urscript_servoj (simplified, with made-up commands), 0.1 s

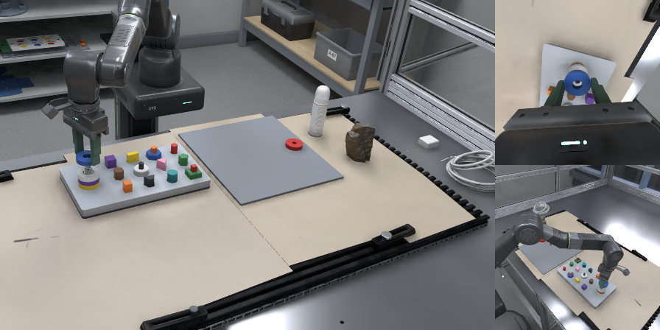R joints 32 60 39 0 82 38, 617 -422 947, 0 1 -100, -94 -34 0, 51. Torso joints 435. Base. Camera 1816 -757 1732, -70 47 -54, 49 86 10
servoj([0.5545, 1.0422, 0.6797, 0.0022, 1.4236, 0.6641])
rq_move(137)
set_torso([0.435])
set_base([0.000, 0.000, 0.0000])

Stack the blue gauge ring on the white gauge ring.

servoj([0.5517, 1.0399, 0.6845, 0.0023, 1.4207, 0.6669])
rq_move(160)
set_base([0.000, 0.000, 0.0001])
